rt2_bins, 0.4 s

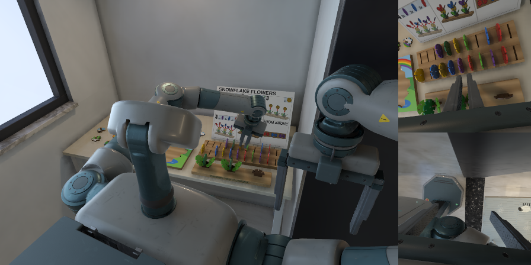R 185 -278 421, 0 0 -100, 0 -100 0, 128. L 746 41 136, 27 25 -93, 8 -97 -24, 12. Base. Camera -216 -247 845, 74 40 -54, 44 -89 -5

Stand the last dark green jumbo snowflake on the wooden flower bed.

0 128 128 128 128 128 128 0 183 171 123 96 122 139 210 128 128 128
